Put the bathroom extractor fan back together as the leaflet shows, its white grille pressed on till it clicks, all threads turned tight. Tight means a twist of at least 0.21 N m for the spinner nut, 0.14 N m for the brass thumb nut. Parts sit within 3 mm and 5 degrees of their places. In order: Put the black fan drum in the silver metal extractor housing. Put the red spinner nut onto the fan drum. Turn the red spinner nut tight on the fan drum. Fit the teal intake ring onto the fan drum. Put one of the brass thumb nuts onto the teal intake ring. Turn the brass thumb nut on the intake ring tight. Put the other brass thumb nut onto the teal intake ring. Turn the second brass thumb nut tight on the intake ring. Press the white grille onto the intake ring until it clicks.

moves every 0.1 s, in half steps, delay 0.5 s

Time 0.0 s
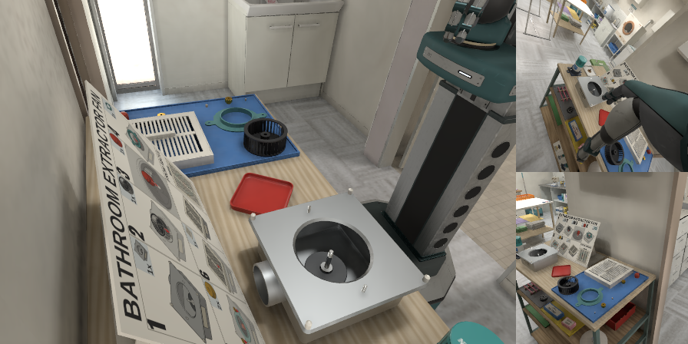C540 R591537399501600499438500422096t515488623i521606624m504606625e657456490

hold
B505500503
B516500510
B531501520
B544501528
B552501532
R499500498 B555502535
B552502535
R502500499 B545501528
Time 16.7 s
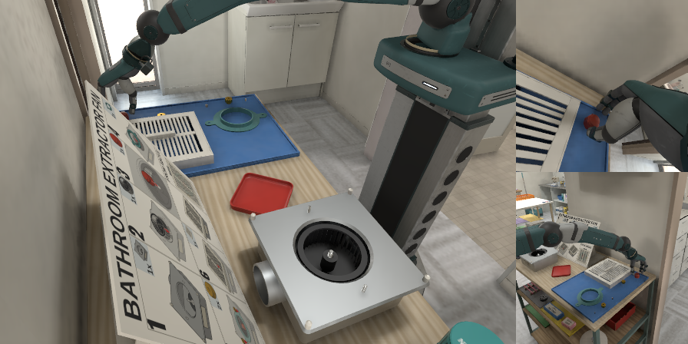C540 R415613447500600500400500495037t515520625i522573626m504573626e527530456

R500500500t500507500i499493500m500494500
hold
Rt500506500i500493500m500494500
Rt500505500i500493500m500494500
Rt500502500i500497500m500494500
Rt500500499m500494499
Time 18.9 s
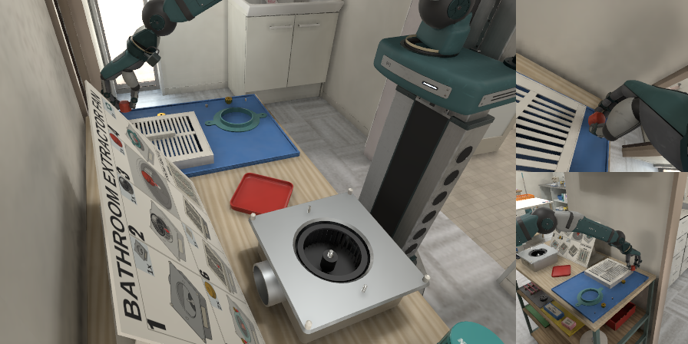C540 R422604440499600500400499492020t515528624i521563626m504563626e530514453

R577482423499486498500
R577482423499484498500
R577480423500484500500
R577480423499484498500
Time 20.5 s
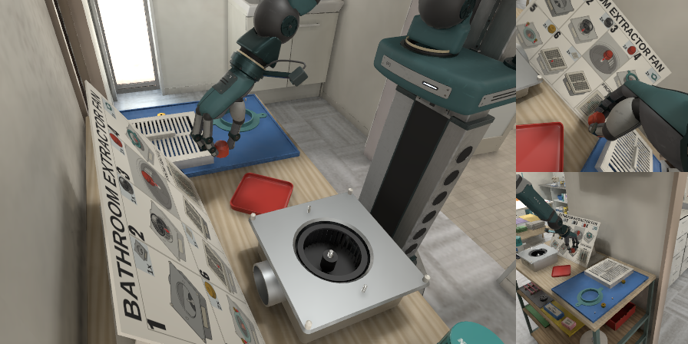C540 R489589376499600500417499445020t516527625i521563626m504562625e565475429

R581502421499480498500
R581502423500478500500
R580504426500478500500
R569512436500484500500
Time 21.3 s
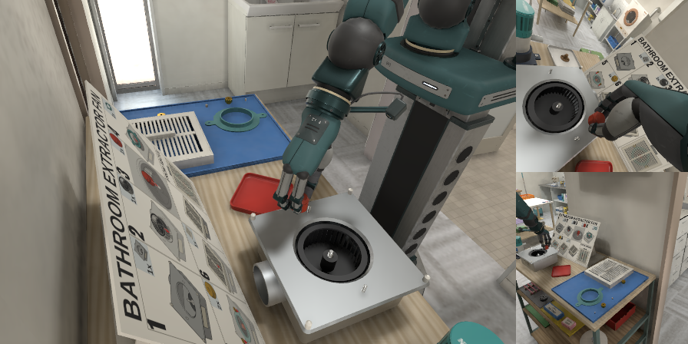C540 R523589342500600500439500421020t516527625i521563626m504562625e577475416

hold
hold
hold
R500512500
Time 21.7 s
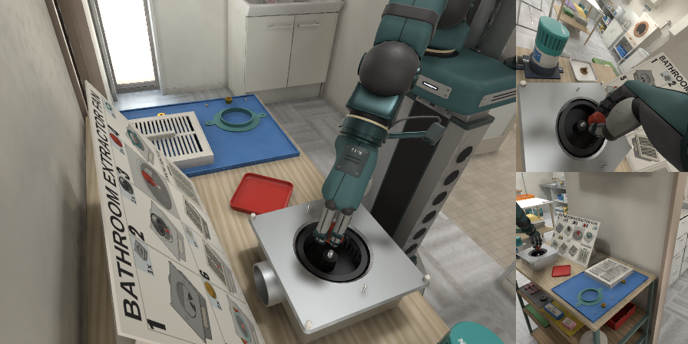C540 R534594332500600500446500416020t516527625i521563626m504562625e579478410

R503524501
R502522499
R500516500
R501514502
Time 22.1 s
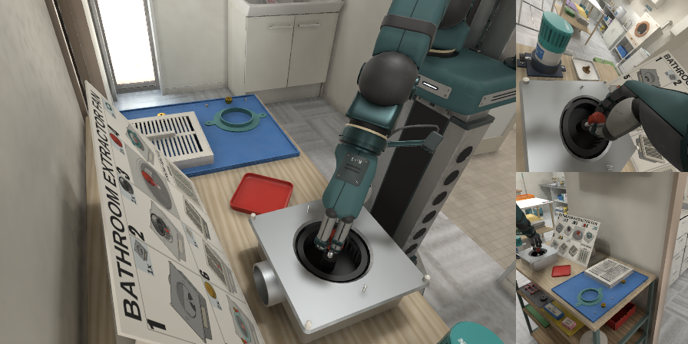C540 R535596332500600500447500415020t516527625i521563626m504562625e579479409

R498514501
R500510500500500500500t501517495m500497499
hold
R501500502
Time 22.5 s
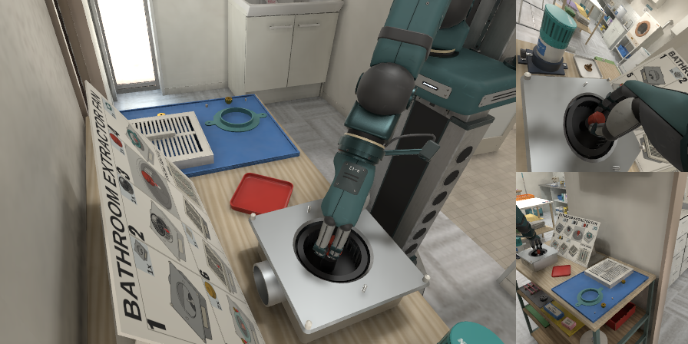C540 R535600331500600500447500415020t516527625i521563626m504562625e578481407

hold
R500500500500502500500
R499500503495508498500
R499500503490518491500t502515496
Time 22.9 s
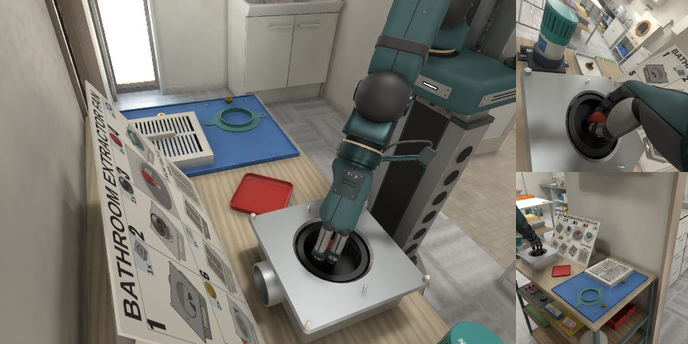C540 R535603331500600500447500415020t515528624i521563626m504563625e577483406

R497500503483534481500
R494500506475552471500
R493500509465570459500
R494500513456580454500
R496498512458570457500
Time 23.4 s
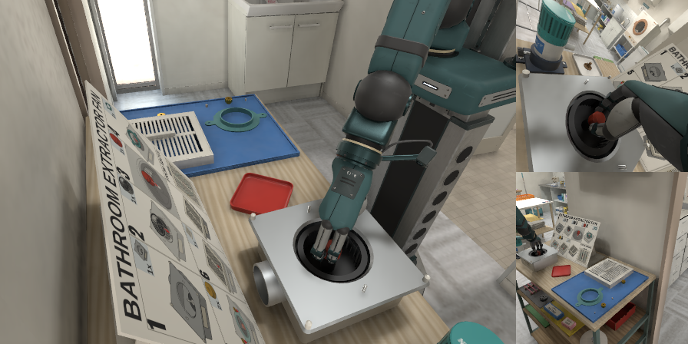C540 R535603332502600497443498418019t515528624i521563626m504563625e577483406

R499498509464554468500
R500498506479530482500
hold
hold
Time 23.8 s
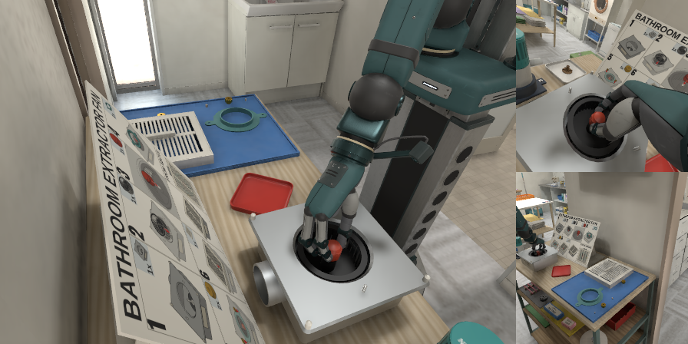C540 R534603332520593470413502450020t514528624i521563626m504563625e576482407

R501498502503496501500t504512497i499492497m500497499
R503498501506490506500t501504499i500497499m500499500
R501496497518476515500t500499500i500501500m500501500
R502494495530458526500t499497500i500503500m500504500
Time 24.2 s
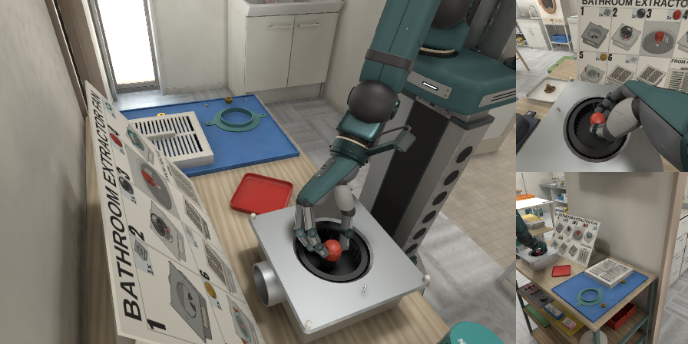C540 R534602332523579444403513479021t513527625i521563626m504564625e575483408

R505494490540436537500t499496500i500505500m500506500
R506496487546418548500t500495499i500508499m500506500
R509498489544410555500t501498500
R509498490539408556500t501500500i500503500
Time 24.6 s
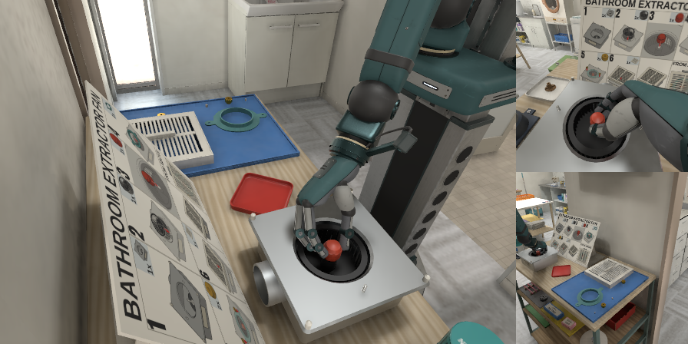C540 R534602332523582448404511474022t514526625i521564626m504564625e575483408

R513498494534410560500i500499500
R514500497527412565500
R515502501519414572500
R516502503512420576500
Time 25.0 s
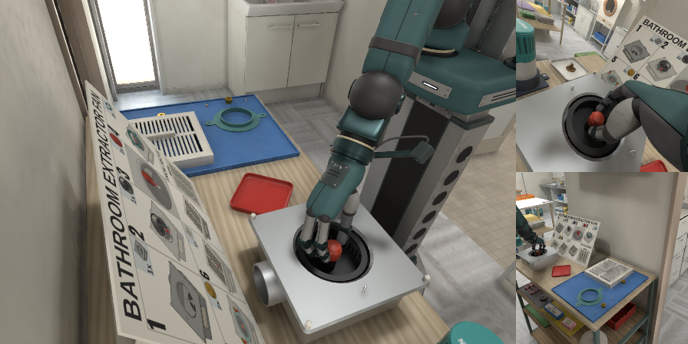C540 R534602332511598486428498431033t514522624i521570625m504570625e576482407

R511502507504434573500
R508504506500452561500
R503504503500474536500
R501502502
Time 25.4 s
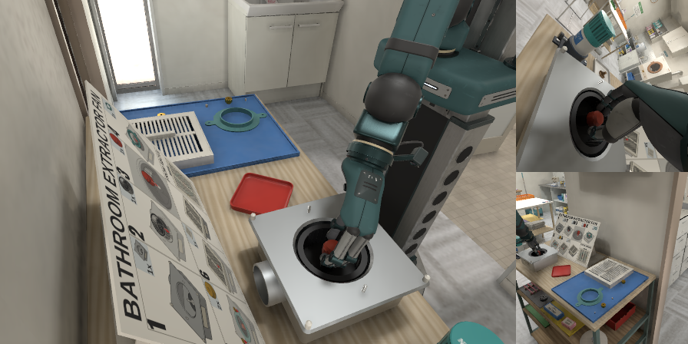C540 R535602332465594502489499401033t515522625i521571625m504571625e579482406

hold
hold
Rt501506500i500495500m500491501
R500500500501502497500
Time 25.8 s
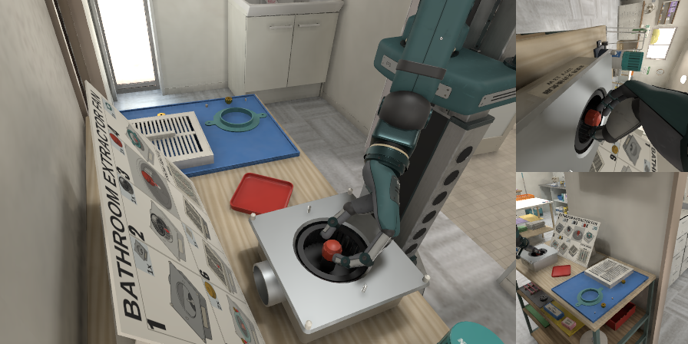C540 R536602332428566481532508406033t515522625i521571625m504571625e581483404

R500500500501504496500t500506500i500495500m500495500
R497498499499506492500t500500499i500495500m500497500
R497498499502514480500t500503499i500499499m500498499
R495498498501526466500t501508498i499496499m500497499
R490498497498546446500t501513497i499494498m500496498
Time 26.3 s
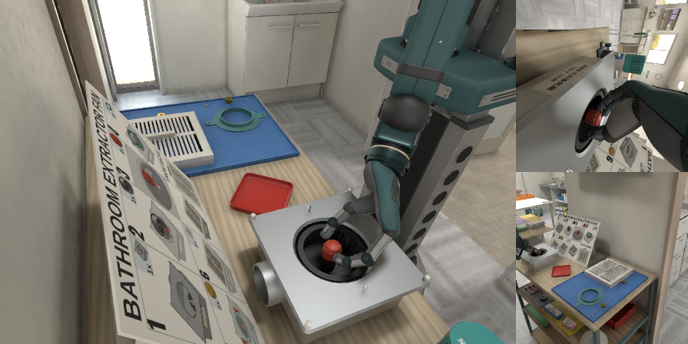C540 R536602332427565480533509406030t515524625i521569625m504569625e581483403

R487496494495564430500t502514497i499492498
R488498496487578426500m501496499
R487500498482586430500t504512497
R488502502473590435500
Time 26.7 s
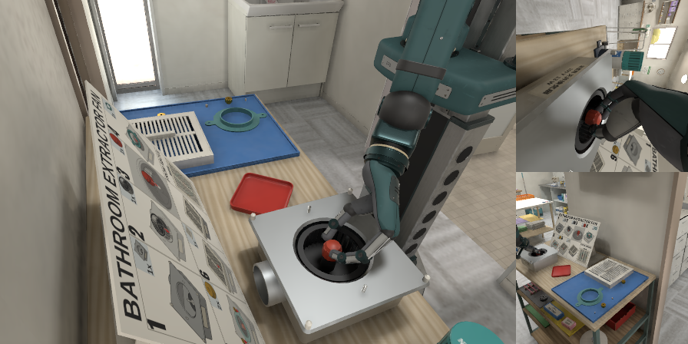C540 R536602332431571485528507404022t515526624i522565626m504562625e581483404

R491506505466592440500
R493506509459592444500
R495506510454590446500
R498508511451584451500
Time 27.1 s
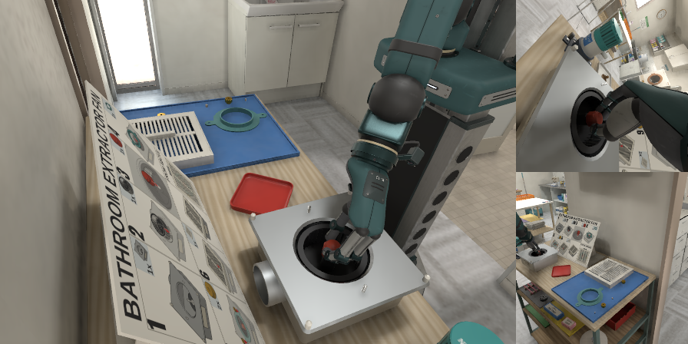C540 R535602332470595503484498401019t513528624i521565625m504560624e579482406

R499508509453570457500
R501506504470542474500t506513497
R502504499489514491500
hold
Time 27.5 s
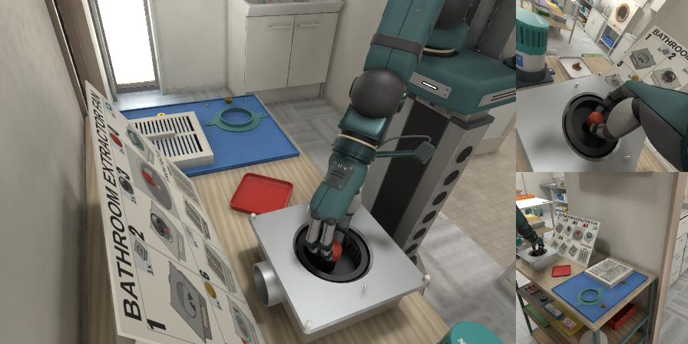C540 R534602332514598483424500435019t513528624i521565625m504561625e576482408

hold
R502502495503496501500t503507499i500497499m500497499
R502502495506490506500t499500500i500499500m500500501
R504502492516474516500t499498500i500502500m500502500
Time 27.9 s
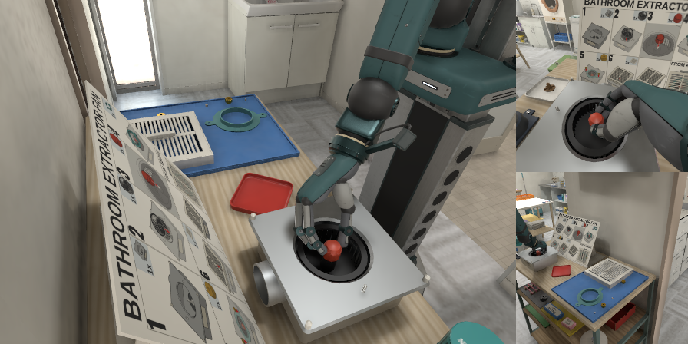C540 R534602333523580445403513478020t513528624i521564625m504563625e575482408

R504500488528458526500t500496500i500504500m500505500
R506498485541436539500t500495500i500506500m500509500
R506498487546418548500t501496500m500507500
R507498491544412553500t501499500m500504500
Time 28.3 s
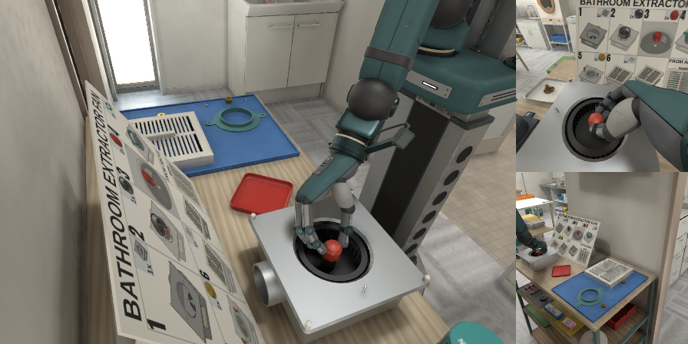C540 R534602333523580445403513479020t514527624i521564625m504562625e575482408

R510498492539408556500t501501500
R513498494532408561500t501501500
R514500497525410565500m500499500
R515502501519414572500
